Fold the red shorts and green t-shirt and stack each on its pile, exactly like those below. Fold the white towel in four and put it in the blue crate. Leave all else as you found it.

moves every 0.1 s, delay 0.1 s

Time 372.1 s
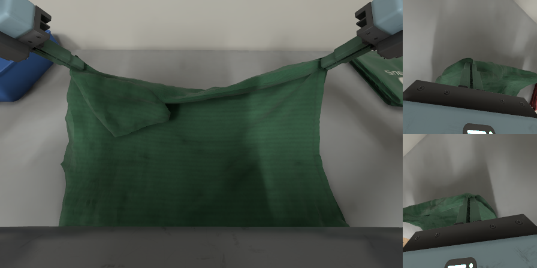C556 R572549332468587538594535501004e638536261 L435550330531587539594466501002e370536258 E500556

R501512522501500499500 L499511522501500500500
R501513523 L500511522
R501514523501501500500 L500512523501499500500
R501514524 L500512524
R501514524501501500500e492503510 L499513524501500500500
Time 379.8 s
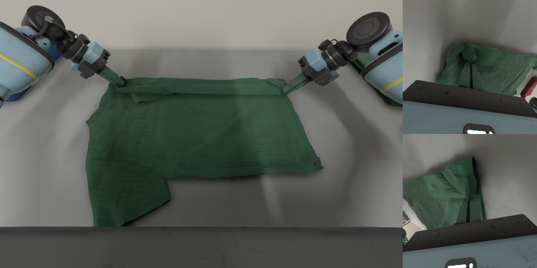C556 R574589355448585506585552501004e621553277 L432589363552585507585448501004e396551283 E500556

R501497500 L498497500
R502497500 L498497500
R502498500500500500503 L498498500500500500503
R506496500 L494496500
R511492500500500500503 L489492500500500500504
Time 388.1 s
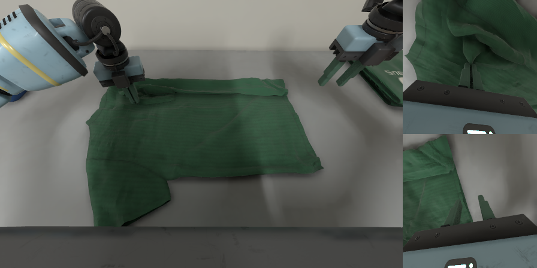C556 R588565336500600509600500501039e630536271 L450587341500600500596500527003e398543286 E500556

L501498488503503501500
L500498486503503501500
L501499484504504501500
L501500483504504501500
L501501483503503500500
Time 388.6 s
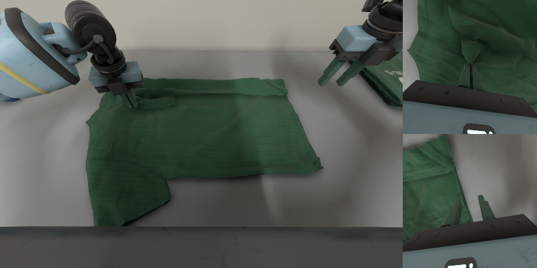C556 R588565336500600509600500501039e630536271 L451586334499600506598500521003e393543282 E500556

L501502483503503500500
L501504483503503501500
L501506484502502501500
L501507486502501500500
L500506489
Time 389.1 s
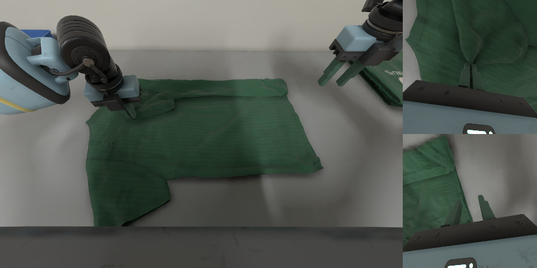C556 R588565336500600509600500501039e630536271 L451587324498599512599500516003e388545278 E500556

L500503493501501500500
L500501498500501500500
hold
hold
hold
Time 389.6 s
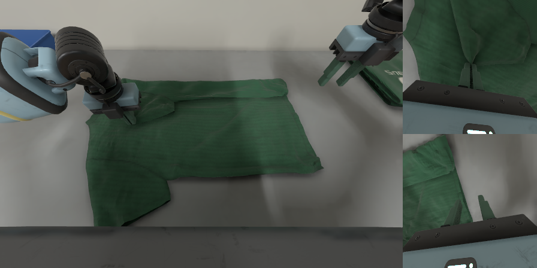C556 R588565336500600509600500501039e630536271 L451589321498599513599500515003e386546277 E500556

hold
R499501499500498500500 L500499500500500500523
R499501499500496499500 L500498500
R499501499500495499500
R498501499500494500500 L500499499500500500510
R498502499499494500500 L500494497
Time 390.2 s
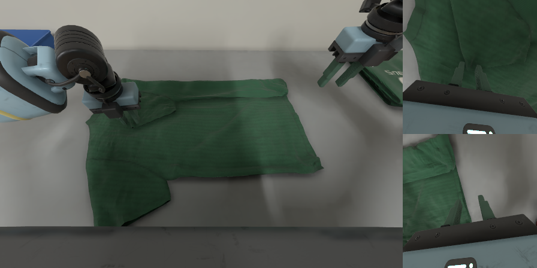C556 R588565335500600509600499506039e630536271 L451589321498599513599500515026e386546277 E500556

R498502499499493500500 L500488494500500500504
R497502498500493500500 L500485492
R497502498500493500500 L500486492
R498502498499492499500 L500492494500497500500
R497502498499491499500 L500497496500494500500
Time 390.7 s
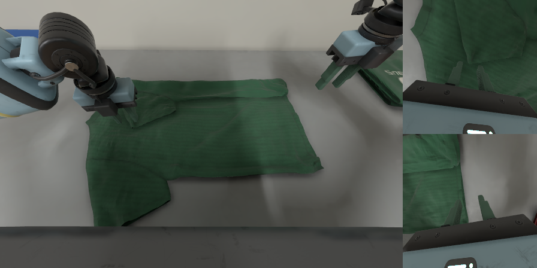C556 R586566335499600508598499520039e630537272 L451582318498599513599500516034e385543276 E500556

R497502498500491500500 L500499496500492499500
R497502498500491500500 L501498495500491499500
R497502498500491500500 L501498494499491499500
R497503498499490500500 L501498495499490499500
R497503498499490499500 L500499494499489499500
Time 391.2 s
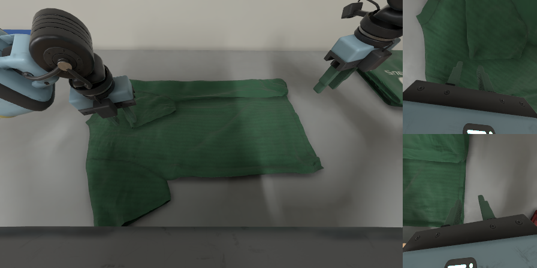C556 R585567333498600507593499537039e630538271 L452581315497599512595499531034e385543276 E500556

R497503498500490499500 L500499493499488499500e500496500
R497502498500489500500 L500498493500488499500
R497502498499489500500e500497500 L501497493500487499500
R496503498499489499500 L501498493499486499500
R497503498500489499500 L501498493499486499500
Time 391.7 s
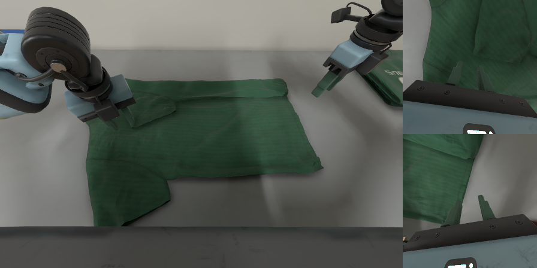C556 R583569332498600505584499554039e630538272 L452580312496599511586498551034e385542276 E500556

R497503498500489500500 L501498492499486499500e499493500
R497502498499490500500 L501498491499485499500e497489499
R497503497499489499500 L500497492499485499500e498492499
R496503497500489499500 L500497492499485498500e498496498
R497503498500489500500 L501498491500484498500
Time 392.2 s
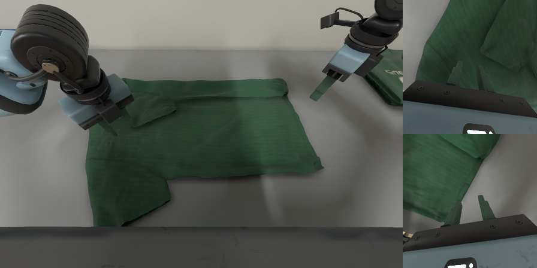C556 R581570331498600504569498572039e630538272 L452578307495600508566497575034e384538276 E500556

R497503498499489500500 L501498491499484499500
R497503498499489499500 L501498491499484499500
R496503498499489499500 L501497492499484499500
R496502497500489500500 L501497492499484498500
R497502497500489500500 L501497491499484498500
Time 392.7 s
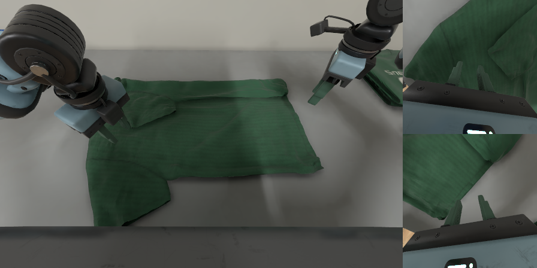C556 R579572330498600503552499585039e629539272 L453577302495600505540497592034e384538275 E500556

R497503498499490499500 L501498491499485499500
R497503498499490499500 L501498492499485499500
R497503498500490500500 L501498492500485499500
R497502498500490500500 L501497492500485499500
R497502498499491499500 L501497492499485498500
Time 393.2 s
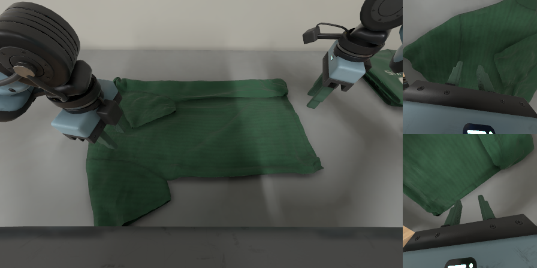C556 R578573328499600502536499593039e629540272 L454576298496600503514497599034e383538275 E500556

R497502498499491499497 L501498492499486498503
R497502498500491500497 L501498492499486499500e499496499
R497502498500491500500 L501498493499487499500e497495498
R498502498500492500500 L501498493500488499500
R498502499499493500500 L500498494500488499500
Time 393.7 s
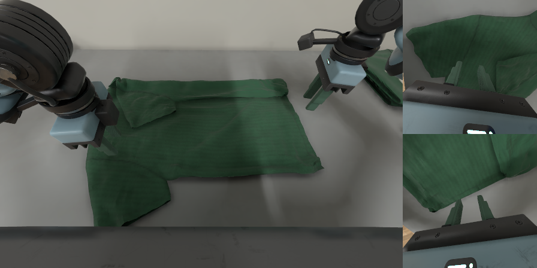C556 R576574327499600501519499598036e628540273 L454575294498600501486498599037e382536274 E500556

R498502499499493500500 L501498494499488499500
R498502499500493499500e500497500 L501498494499489499500
R498502499500494499500 L501498495499491499500
R498501498500494500500 L500499496500492499500
R498501499500494500500 L500499496500492500500
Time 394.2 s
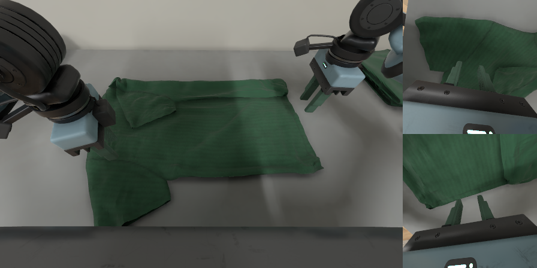C556 R575576327500600500506500600036e628540273 L455574290500600500466500594037e382536273 E500556

R499501499500496500500 L501499496499493500500
R500501499500498500500
R500500500
hold
hold
B498500500
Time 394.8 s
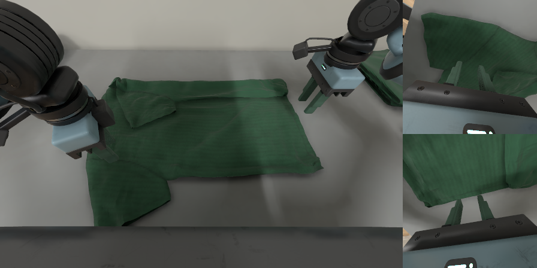C556 R575576326500600500499500600036e628540273 L455573289500600499457500590037e382535273 E500556

B491500500
B478500500
R500499497500500500500 B463500500
R500498496 B451500500
B445500500
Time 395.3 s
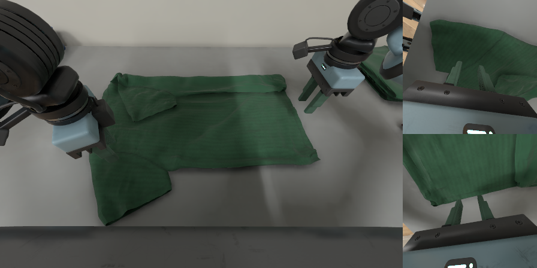C556 R574576326500600500499500600036e628540272 L455574289500600499457501590037e382535272 E500556

B446500500
B452500501
B462500501
B476500500
hold
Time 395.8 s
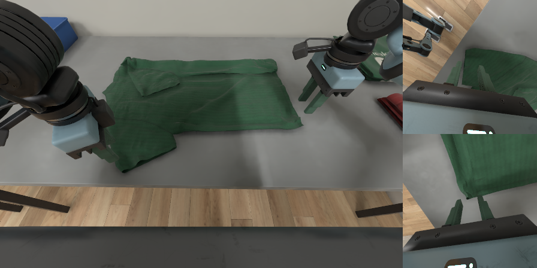C556 R574576326500600500499500600036e628541274 L455573289500600500457500590037e382535274 E500556

L500501503
hold
hold
hold
hold
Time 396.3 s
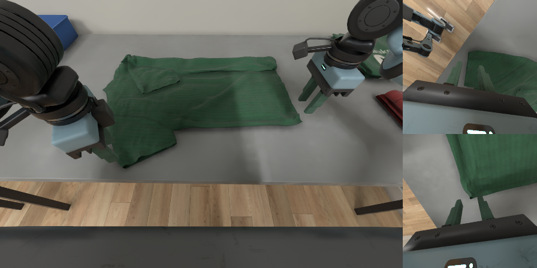C556 R575576326500600500499500600036e628541273 L455573289500600499457500590037e382535273 E500556

hold
R500505501501500500500 L501505503501499500500
R501509500 L502510504501498501500
R501513500502500500500 L503515505501498501500
R501516501502500500500 L503518507502497501500
